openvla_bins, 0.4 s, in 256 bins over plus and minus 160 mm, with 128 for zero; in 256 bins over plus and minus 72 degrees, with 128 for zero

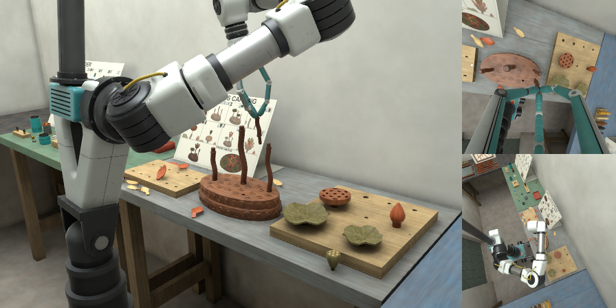R 68 -112 1133, 25 94 25, 47 12 -88, 4, tips 0 -6 199, 7 4 200, -9 5 200. Base. Camera 543, -4 -95 -31

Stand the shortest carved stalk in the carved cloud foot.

108 197 148 120 115 129 0 128 128 128 128 128 128 128 128 128 128 128 128
